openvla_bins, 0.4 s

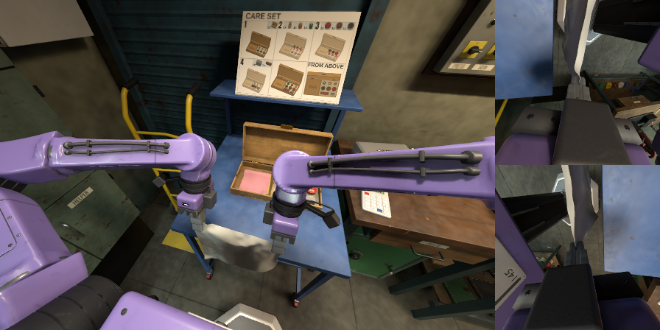R 75 203 409, -8 90 43, 24 -40 88, 2. L -132 163 449, -8 90 43, -25 40 -88, 2. Base. Camera 1412, 0 -72 -69

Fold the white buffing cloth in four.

129 156 155 123 127 129 4 127 154 155 122 126 129 5 128 128 128
